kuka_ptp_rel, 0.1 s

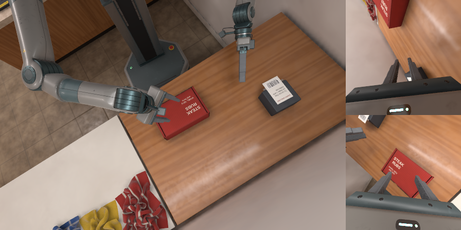R joints 67 21 -71 77 -100 77 18, 695 -25 174, 1 38 -93, 53 -79 -32, 83. L joints 31 57 -56 101 27 -22 118, 692 312 118, 78 -37 -52, -40 35 -85, 32. Torso joints 839. Base. Camera 957 -9 922, -30 -3 -95, 41 90 -16

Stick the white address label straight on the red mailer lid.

R: PTP_REL {A1 1.10, A2 -1.21, A3 -0.79, A4 -1.71, A5 -0.66, A6 1.75, A7 3.30}
L: PTP_REL {A1 -4.59, A2 -1.51, A3 5.68, A4 -1.15, A5 -3.07, A6 1.81, A7 1.73}
